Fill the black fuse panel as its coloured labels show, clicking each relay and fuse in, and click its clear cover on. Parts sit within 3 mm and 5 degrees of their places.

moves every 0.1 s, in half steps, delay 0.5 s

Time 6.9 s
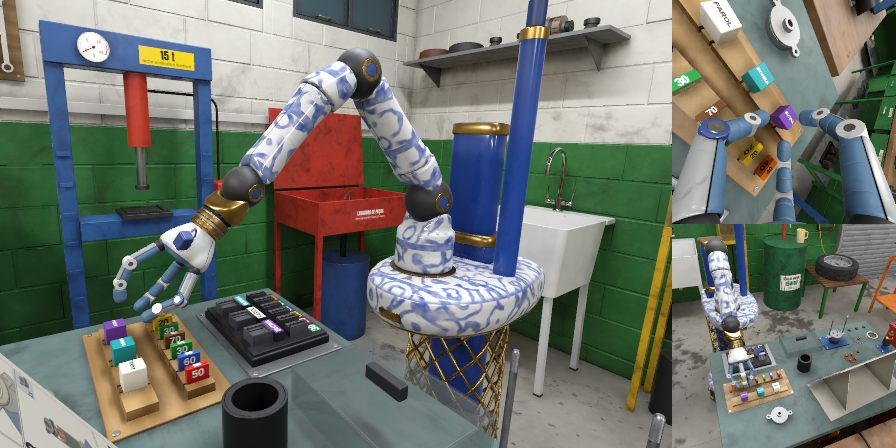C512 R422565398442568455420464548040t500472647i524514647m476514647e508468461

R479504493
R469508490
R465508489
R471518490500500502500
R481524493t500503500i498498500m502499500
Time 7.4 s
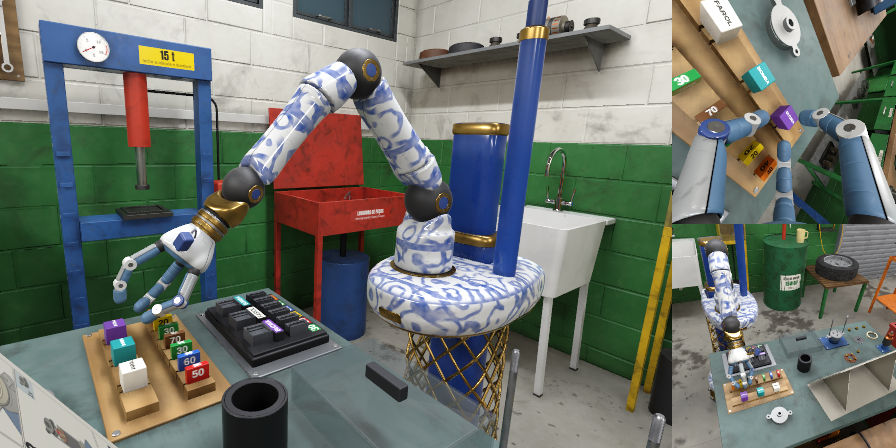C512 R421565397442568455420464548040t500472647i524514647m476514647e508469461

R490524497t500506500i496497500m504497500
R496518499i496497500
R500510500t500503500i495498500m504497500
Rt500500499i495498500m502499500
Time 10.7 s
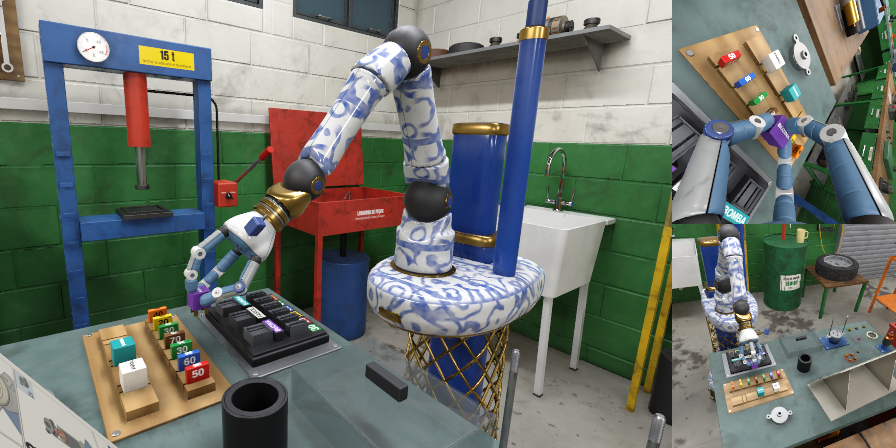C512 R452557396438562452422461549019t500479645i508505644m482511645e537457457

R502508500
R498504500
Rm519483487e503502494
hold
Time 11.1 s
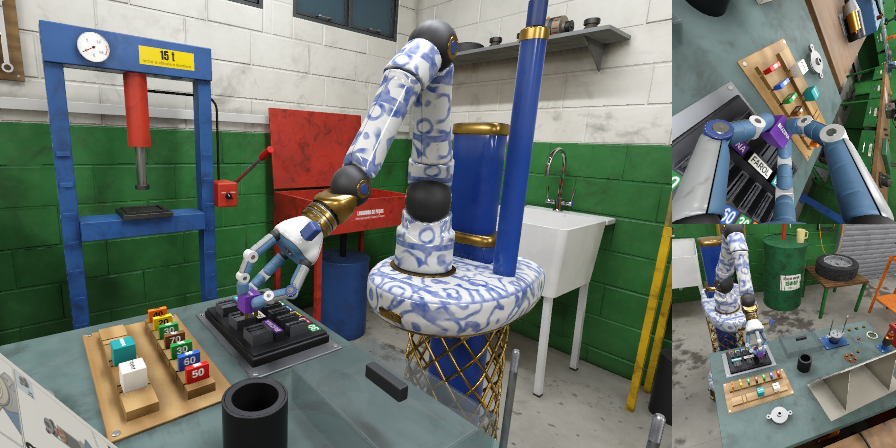C512 R469559396437561452423460550019t500478645i508505644m482511645e545455457

Ri486491491m519482487
hold
R500500500
R503508494502498498500
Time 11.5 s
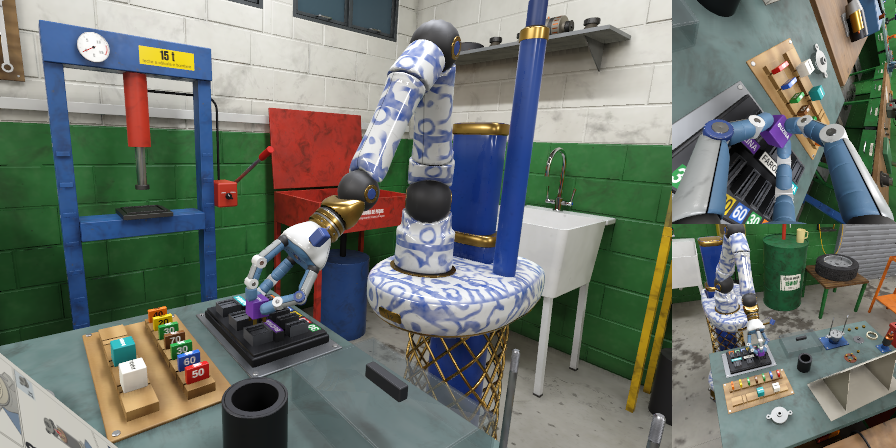C512 R469561396437561452423460550019t500478646i508505645m482511646e545456456

R505514491502496498500t500519491
R503516492
R500514500
R500516500i487491491
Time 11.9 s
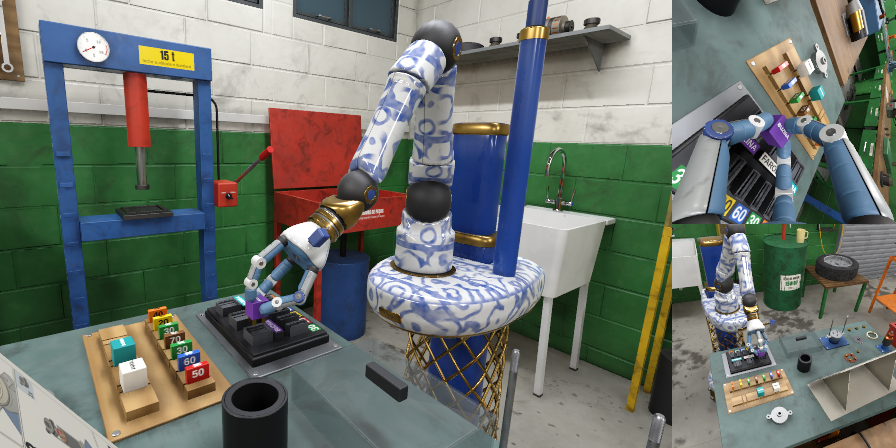C512 R469561396437561452423460550019t500478646i508505645m481510646e545456456

R500518500
R500518500
R500522502t499522489i484490489m522480484
R500526502t499524487i481488487m524478481
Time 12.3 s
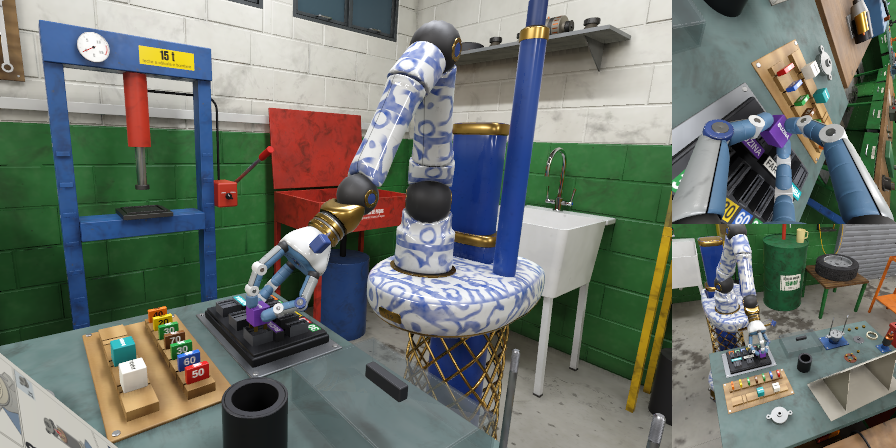C512 R470564395438562452422460549019t500478646i508505645m481510646e544457453

R500530502i473484477m529482479
hold
Ri473484477
R498520500i473484478m528481480
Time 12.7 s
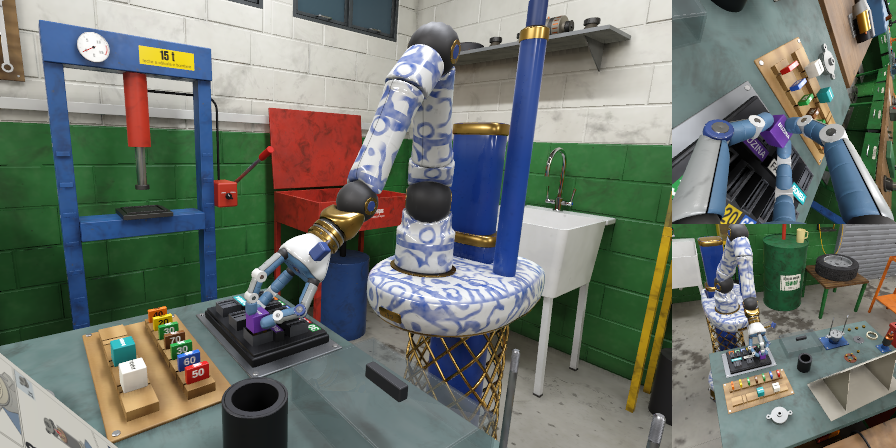C512 R470566395438562451422460549020t500478646i509505645m482511646e542459450

R498520502504498497500
hold
hold
R500508500502500498500t500517492i479487485m522485487
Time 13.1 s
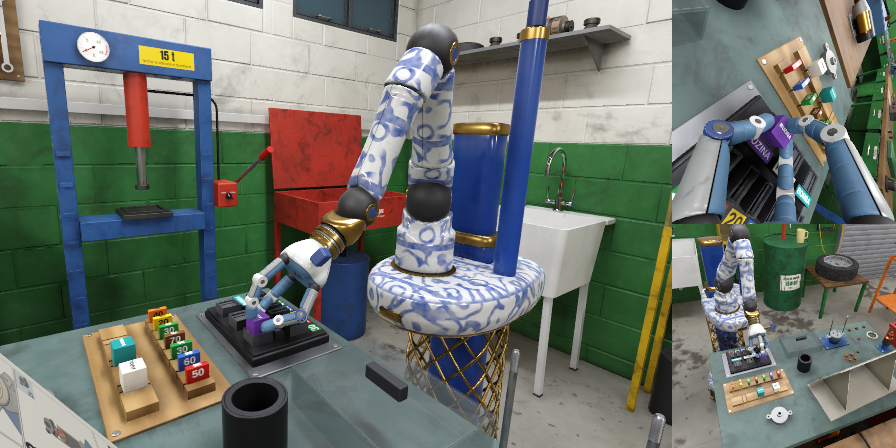C512 R470568395438561451422461549019t500479645i509506644m484513645e542460449

R500498500500500500500t500506498i492495496m508494497
R502494500t500499500i501500500m500500501
R500490500t500499500i501501500m500501500
R498478498t500499499i502501500m500501499
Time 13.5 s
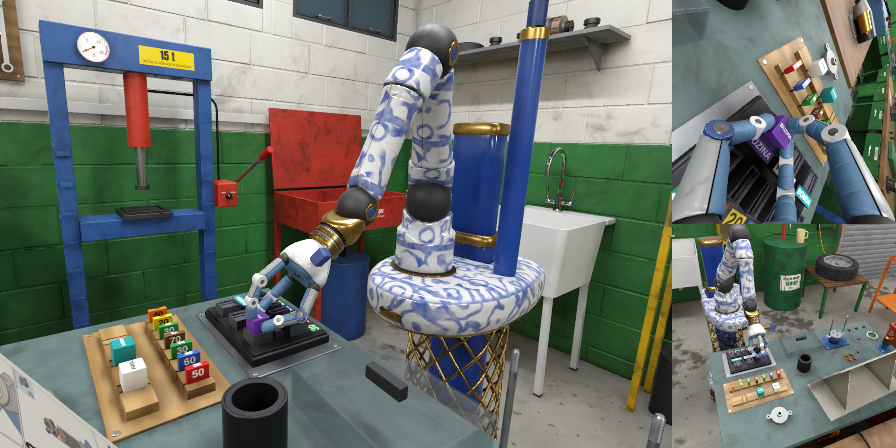C512 R470568395438561451422461549019t500480645i509506644m484513645e541460449

R495466495t500502499i499500500m502499498
R473462478502500498500t500499499i502501500m499500499
R449466457504500497500t500496500i505503500m497501500
R431480442505500495500t500495501i512506501m496501501
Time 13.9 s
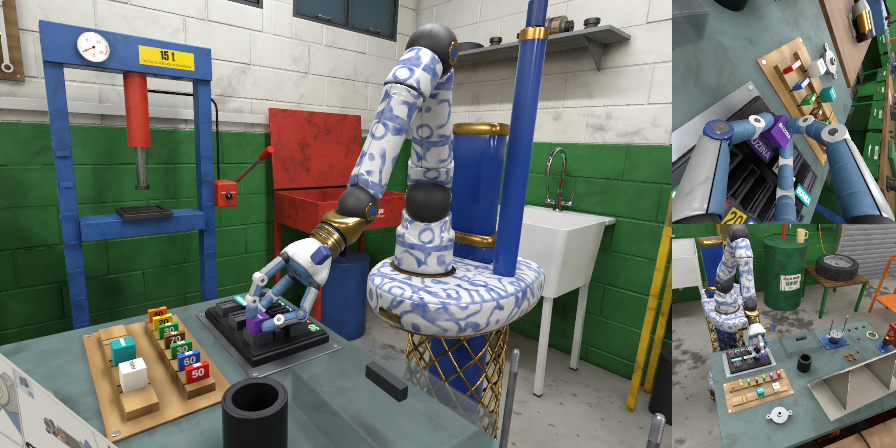C512 R470567395438561451422461549023t500477645i509506645m481514647e542459451

R424490437505500493500i512506502m496500501
R422498435505500493500t500499502m497499501
R424504435505500495500t500499501i505503501m497499501
R437512445
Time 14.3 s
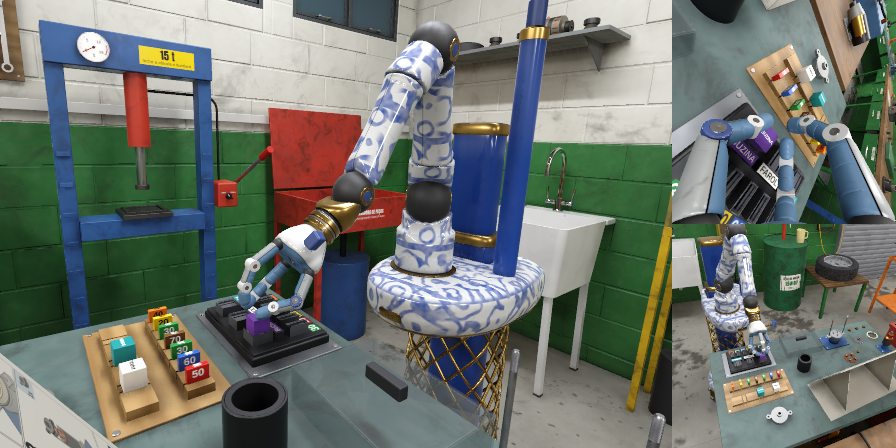C512 R465560390439563452422461548025t500476645i511507644m481514645e542458453

R451518459500500498500
R473518478
R491514493i501500500
R500508498
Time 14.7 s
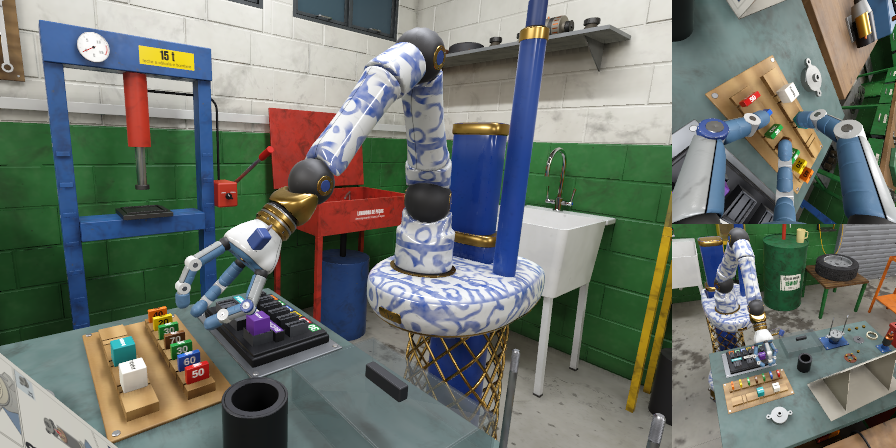C512 R448559377442568455420463547037t500473646i522513646m477514646e533464445

R502504500
R500502500
hold
hold
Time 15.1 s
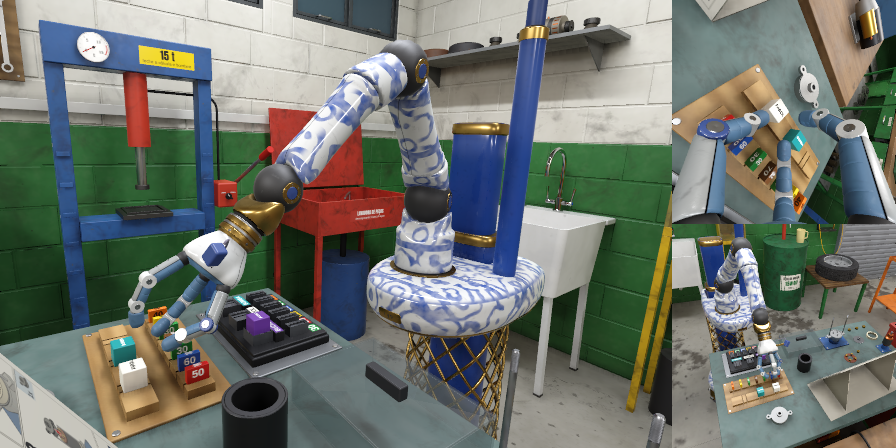C512 R441562372443568455420464547039t500472646i524514646m476514647e527469441

R493506495
R483510488
R476516481502502500500
R475518477
R478524481
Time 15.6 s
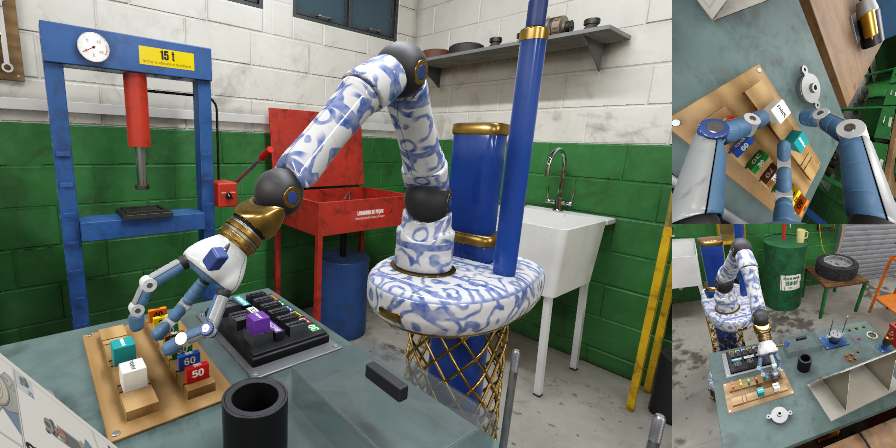C512 R441563372443568455420464547040t500472646i524514646m476514647e526469441

R485530490t500502500i498499500m503499500
R493526495t500504500i496498500m505497500
R498520498t500504500
R500510500t500504500i496498500m505497500
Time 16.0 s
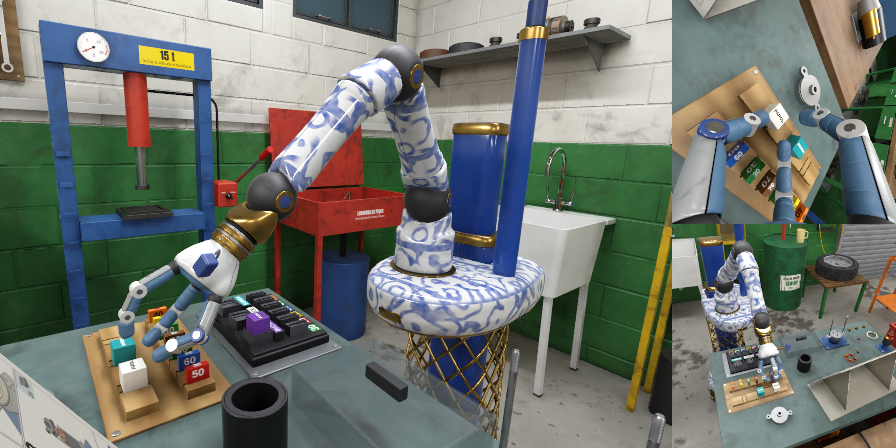C512 R438565369442569456420463548040t500472646i524514646m476514647e524474437

Rt500499500i496498500m500499500
Ri496498500
Ri496498500
Ri496497500
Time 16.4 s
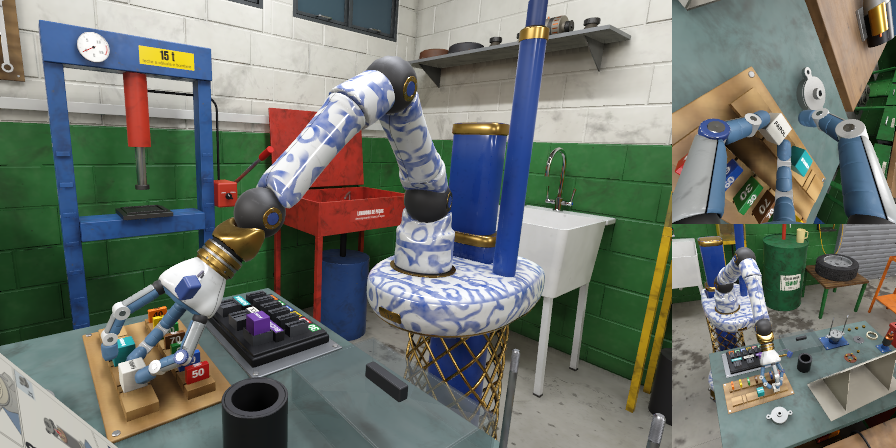C512 R435571367442569456420463548034t500475646i522513646m479512647e521478434

Ri496497500
R500502500i496497500
Ri496498500
Ri499500500m502499500
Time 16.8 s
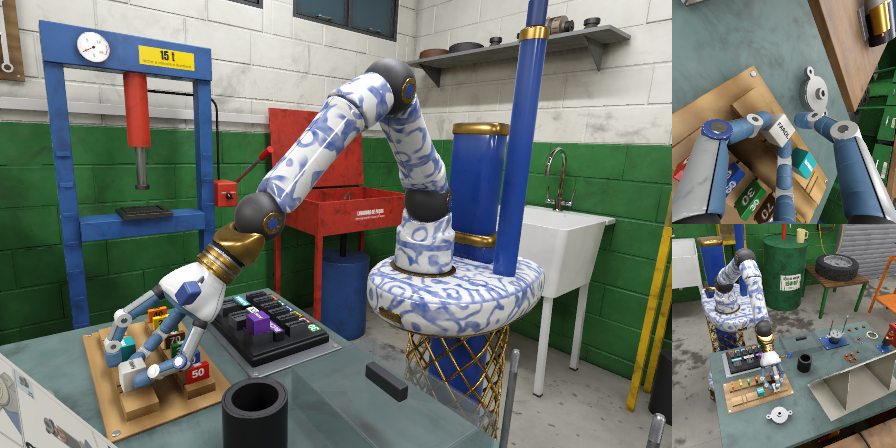C512 R435572367442568456420463548031t500474647i518511646m480512647e520478434

Rt500510496i487493492m514492493
Rt500520491i476486483m525485485
Rt500526486i469482475m532482477
Rt500522489i475486481m527483481
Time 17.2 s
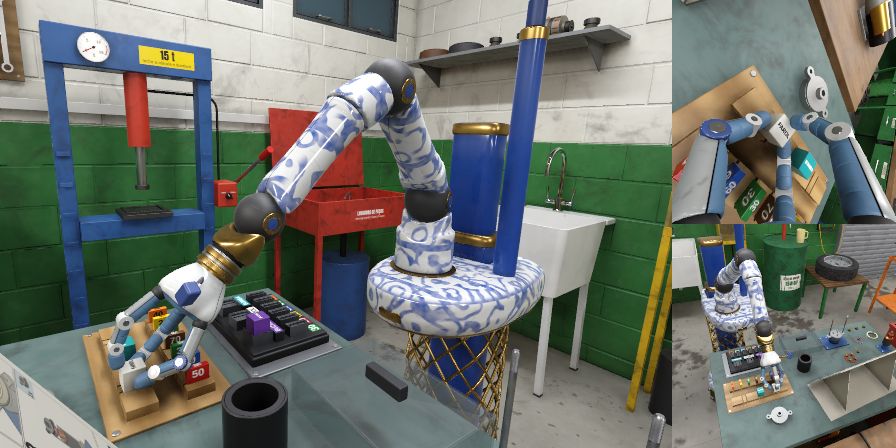C512 R435572367442568456420463548028t500474647i514508647m480512647e520478434

Rt500524487i475486480m529481478
R502498500t500524488i475486481
R502482502
R503458504i476486481
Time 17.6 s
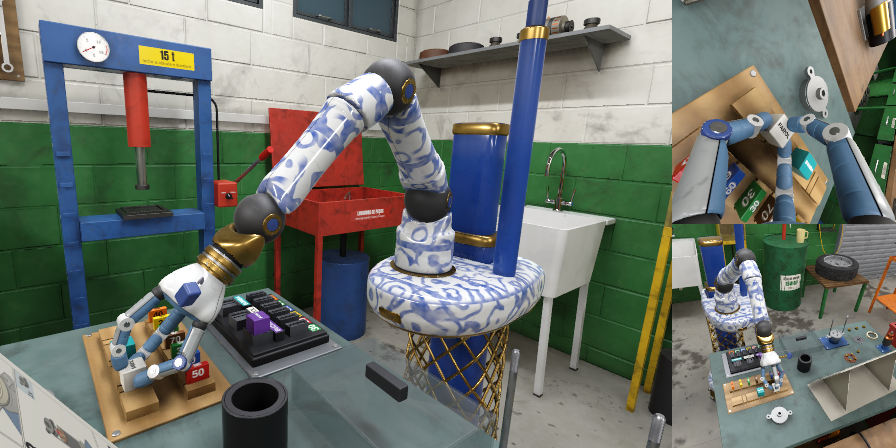C512 R435572367442568456420463548020t500477645i510505644m483511646e520478434

R512434520498500502500t500518491i482489487m523484484
R525424542497500504500t500516493i484491490m521485487
R539436568497500504500t500518492i483490489m522484485
R551458585497500506500t500520490i480489486m525482482
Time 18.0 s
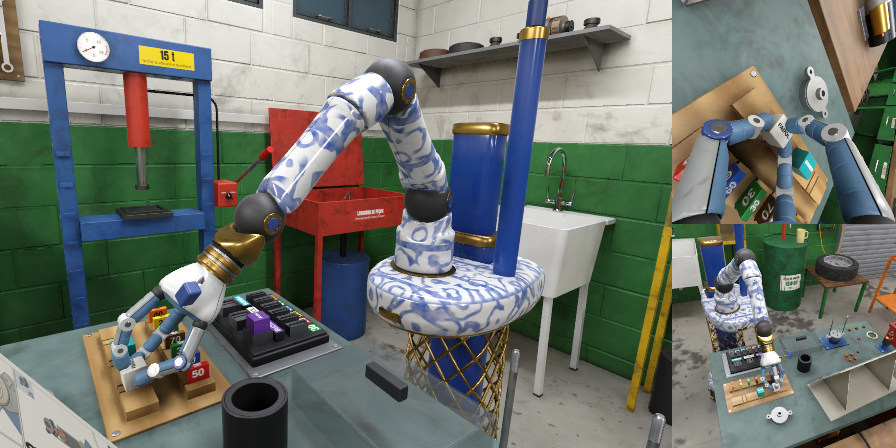C512 R435571367442568456420463548019t500477645i509505644m483511646e521477434

R556480594495500507500t500523488i477487482m527480479
R560494599495500505500t500524487i476487481m529479477e538456566
R560504599495500505500i476487482m528479478e534464561
R558512594e529472556
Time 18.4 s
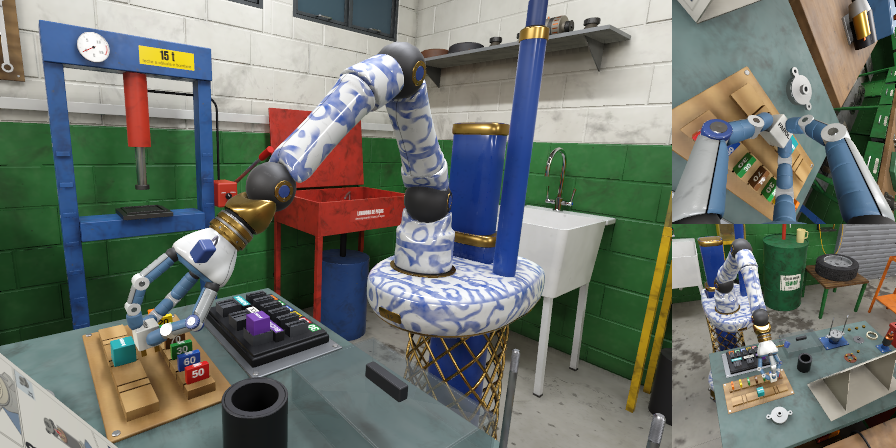C512 R440557375441567455421462548020t500477645i509505644m483511646e528466444

R546526579500500502500
R535534559
R518530533t500522489i480488485m526480480
R506518513t500517493i486492491m520483486
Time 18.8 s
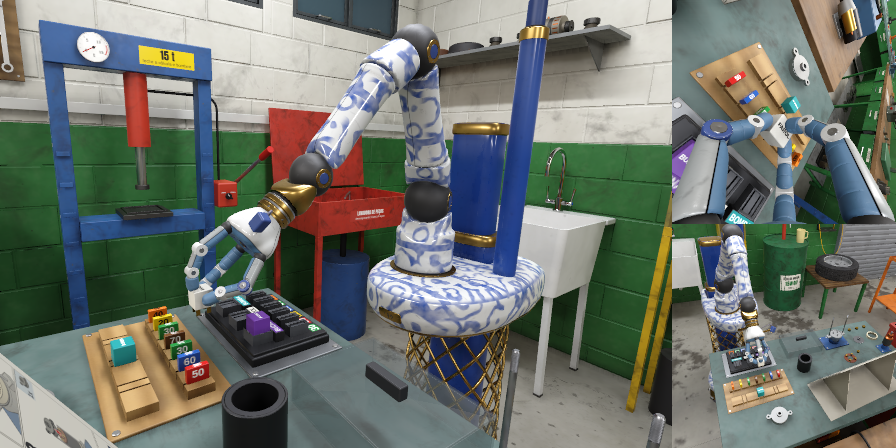C512 R453555395438562452423460549019t500477645i509505644m483511646e536457458

R500510502
R500506500t500517492
hold
hold
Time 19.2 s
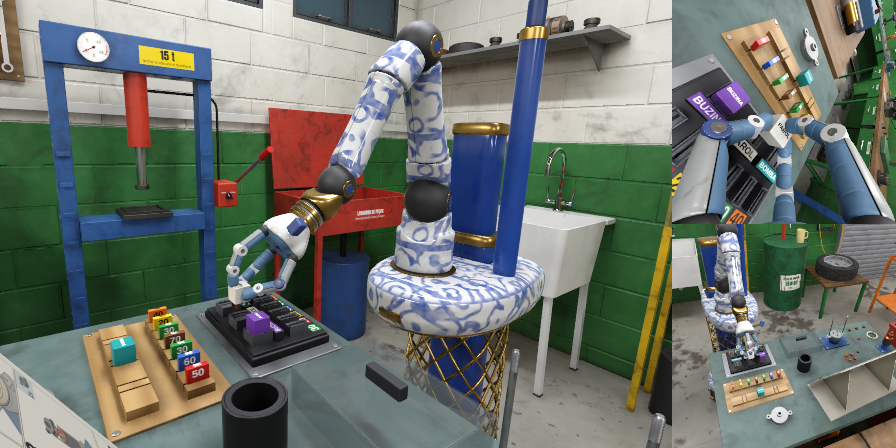C512 R460560407437561451423460550019t500477645i509505644m483510646e538455463

hold
R498506500498502500500
R498512500496504499500
R498514500
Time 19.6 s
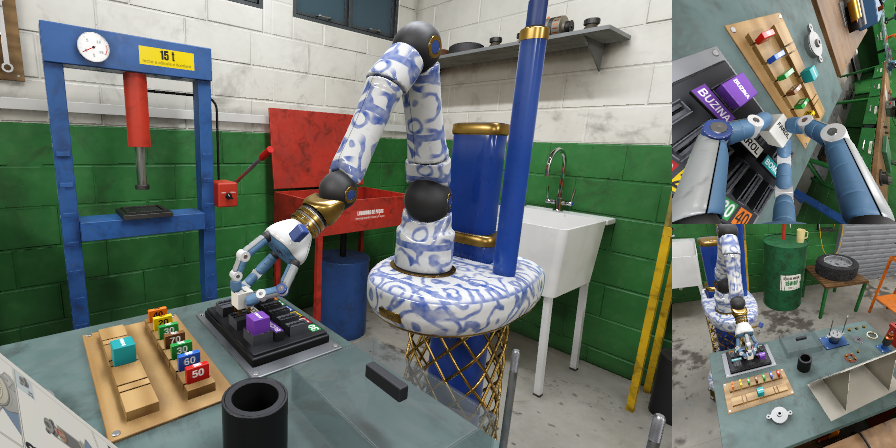C512 R461562408437561452423460549020t500476646i509505644m483510646e537455462

R500514500t500518492i486493492m520482486
R500514500
R500516500
R500520500t500520490i485492490m521481484
R500524500t500522488i481490487m524479481
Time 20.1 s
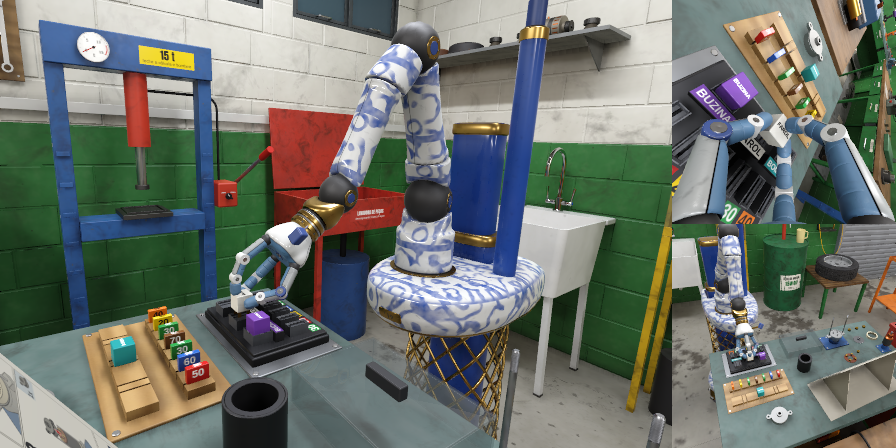C512 R460564407436560452424461552020t500476646i509505644m483510646e535456459

R500528502t500524487i478488484m526477478
R500532502t500523488i473484478m528481479
Ri473484478
hold
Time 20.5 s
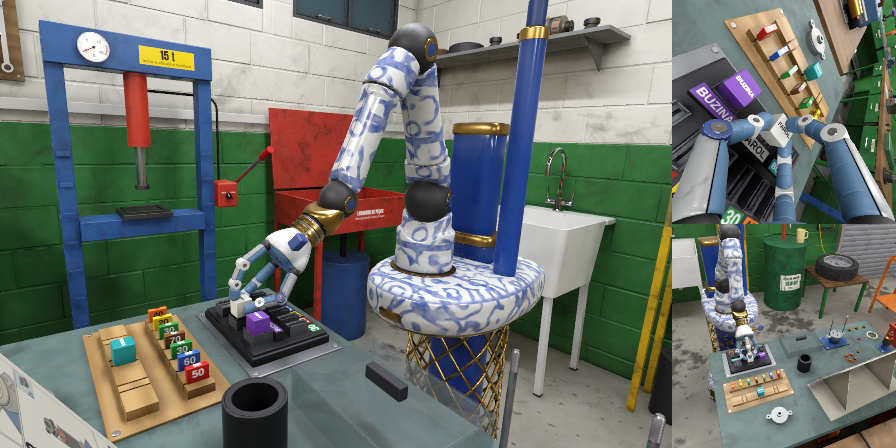C512 R460566407436560451424461552020t500477645i510505645m483511646e534458457

hold
R498510500502500498500t500512495i485491491m515489492
R498498500500500500500t500499500i499500500m500499500
R498494498i501500500m499500500
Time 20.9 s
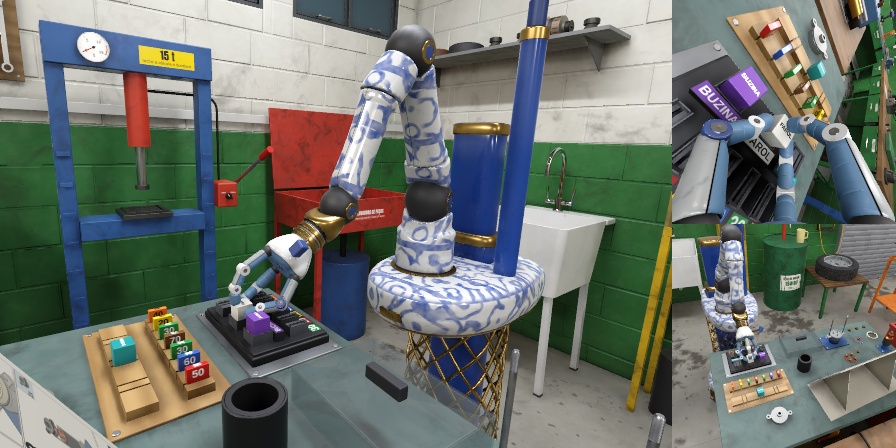C512 R461568407436559451424461552019t500478644i510506644m485512645e532459455

R498490498t500499499i502501500m499501499
R498478498t500499499i502501500m500501499
R493466495t500501499i501501500m502500499
R470462480502500498500t500498500i503502500m499501500
R447468461505500495500i504502501m497501501
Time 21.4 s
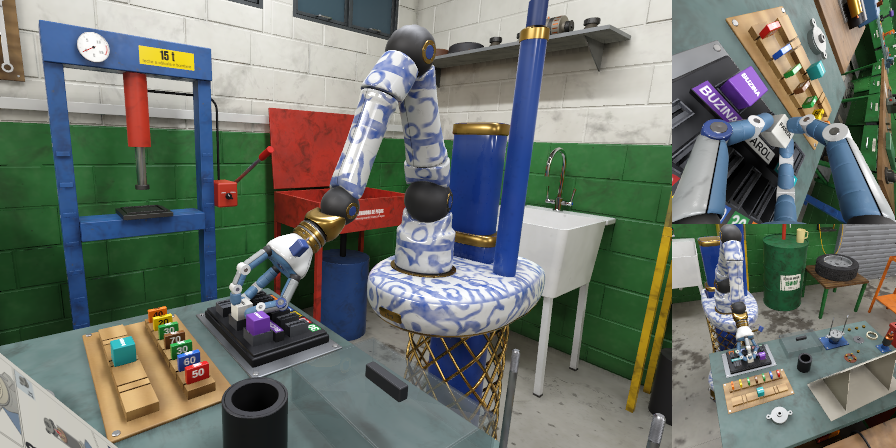C512 R461568407436559451424461553022t500476645i510506644m483513646e533459456

R428480446507498493500t500497502i510506502m495501501
R421490441507498491500i510505502m495500501
R417498441507498491500
R419504443507498493500i505502501m497499501
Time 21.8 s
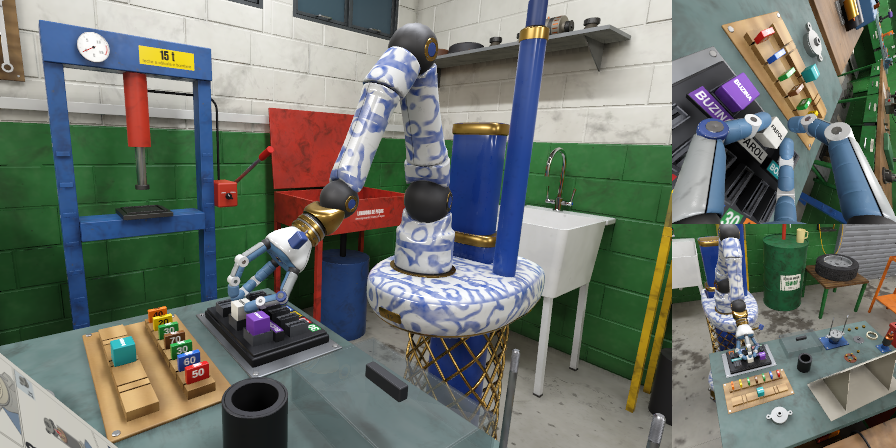C512 R459563406436559451424461552024t500476644i512507644m483514645e535456460

R432514451504498497500
R449520461502498498500
R473518478
R491514493
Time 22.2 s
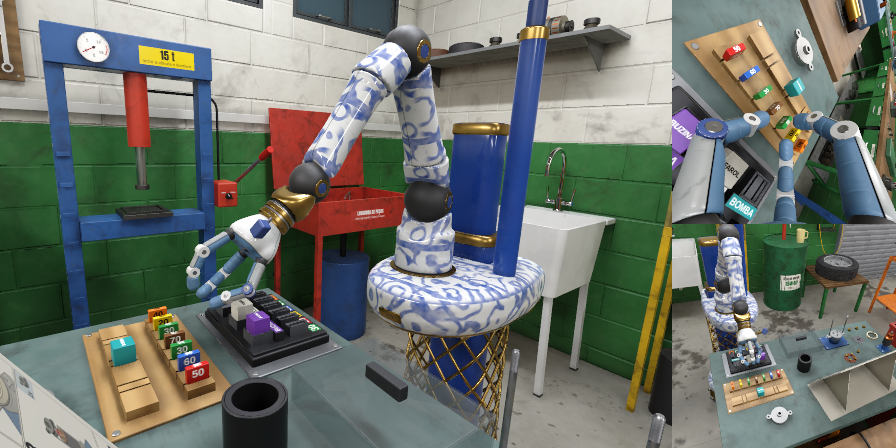C512 R444559395440565454422463550036t500472646i521512646m478515646e526461456

R500508500
R502504500
hold
R500502500
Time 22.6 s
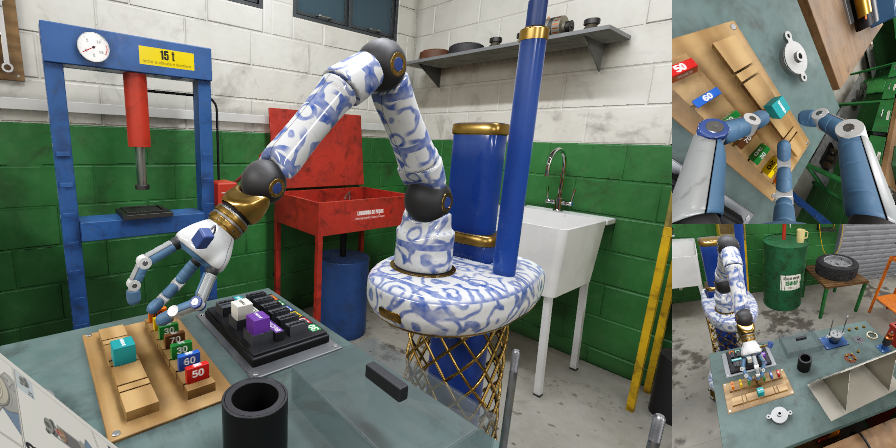C512 R431562386442568455420464548039t500472646i524513647m476514647e517468451

hold
hold
R489504492
R478512483
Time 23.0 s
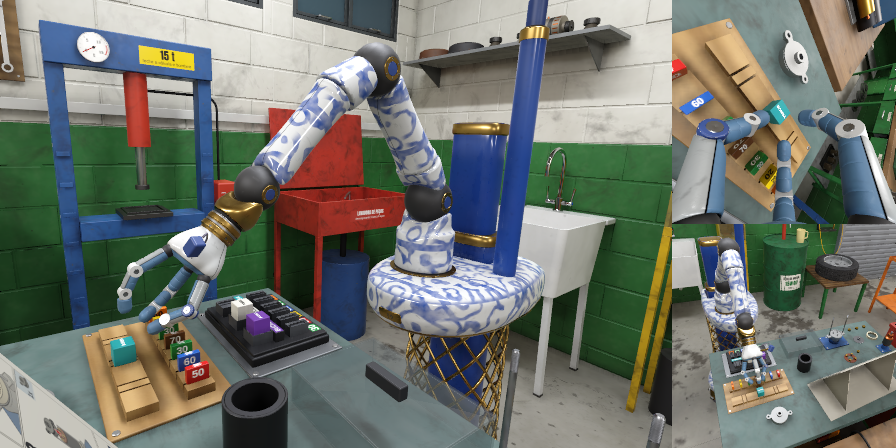C512 R430563386442568455420464548039t500472646i524513647m476514647e516468451

R471524476
R475530477t500502501i497499500m503498500
R484530486t500504501i496498500m505497500
R495526495t500504500i495498500
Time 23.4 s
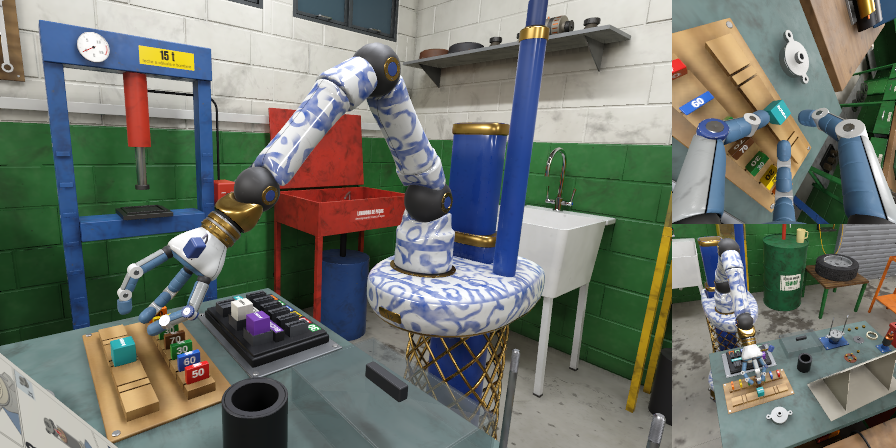C512 R430564386442568455420463548039t500472646i524513647m476514647e515469450

R500516500t500506500i496498500m505497500
Rt500500499i496498500m501500500
Ri496497500
Ri496497500
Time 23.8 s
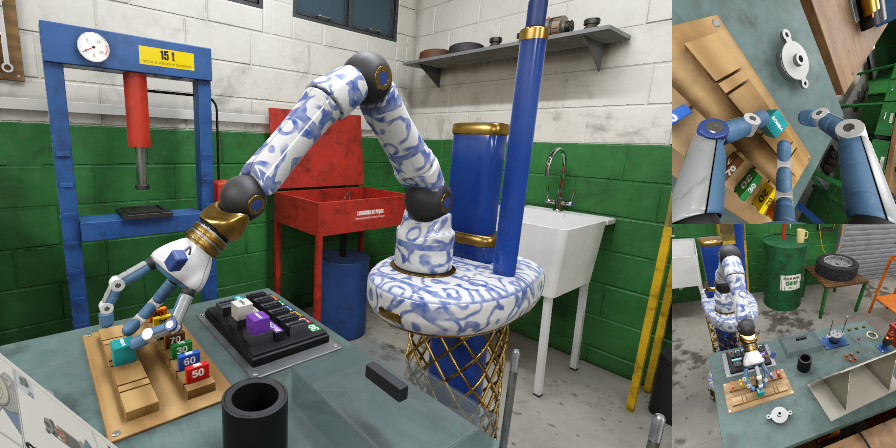C512 R424569381442568455420464548037t500473647i523513647m477513647e510475447

Ri496497500
Ri495498500
R500502500t500500501i495498500
Ri495497500
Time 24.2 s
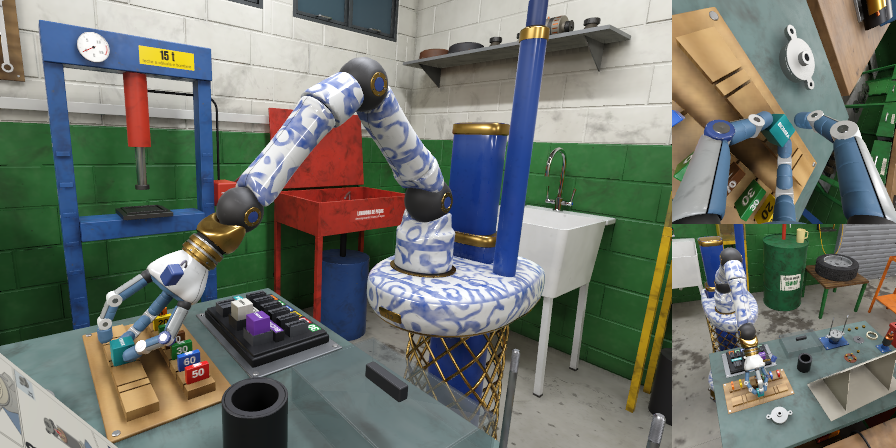C512 R424571381442568455420464548030t500476647i518511647m481512647e510476446

Rt500505498i493496496m508494496
Rt500506497
Rt500505498
Rt500505498i493496496m507495497
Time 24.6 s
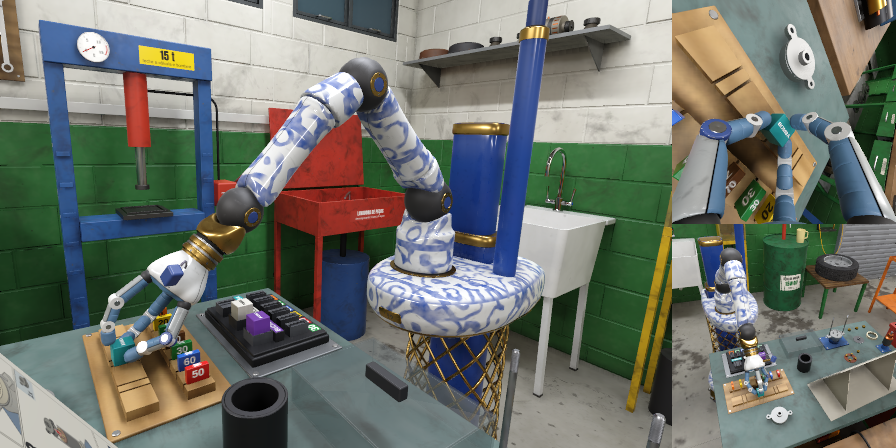C512 R424572381442568455420464548027t500475646i514508647m481512647e510476446

Rt500506498i491495495m508494496
Rt500507498i490495495m509494496
R500498502t500508497i490494494m510493495
R500480502t500508497i489494494m511493495
R501458504t500509496i489494494m512492494
R514436518t500511496m514491493
R527426538500502502500t500511495i490494494m515490492
R544438562497502504500t500512495i489494494m515489492
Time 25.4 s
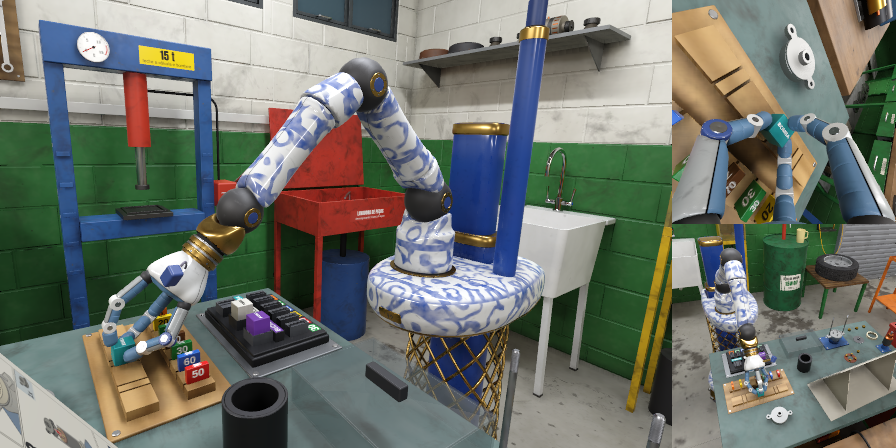C512 R424572381442568455420464548023t500476646i512507646m482511646e510476446

R556458580495500505500t500513495i488493493m516489491
R561480591495500507500t500514494i487493492m517488490e555452556
R564494595495500507500i486493492m517487490e554460549
R567504592495500505500t500515494i485492491m518486489e546468548
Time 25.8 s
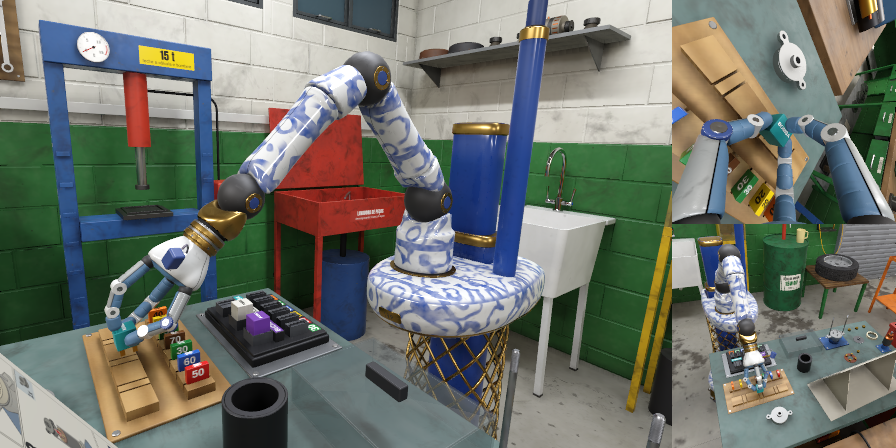C512 R426562384442568455420463548021t500476646i509505645m483511646e515468452

R563510591496500503500t500516493i484492490m519486488e538474545
R551524575t500517492i484491489m520485487e522486529
R539534554i483491488m521484486
R520530531t500518491i482490487m522484485
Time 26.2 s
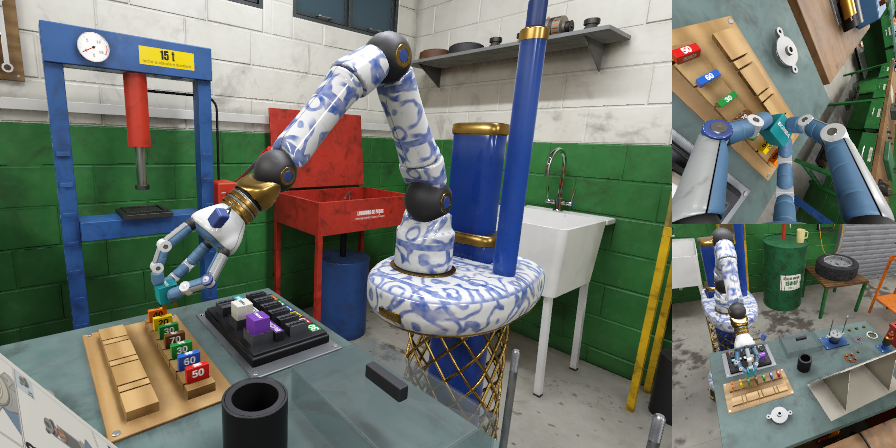C512 R438554400438563453422461549020t500477646i509505645m484511646e527458463

R506518513t500517492i483491489m521484486
R500510502
R500506498m520484486
hold
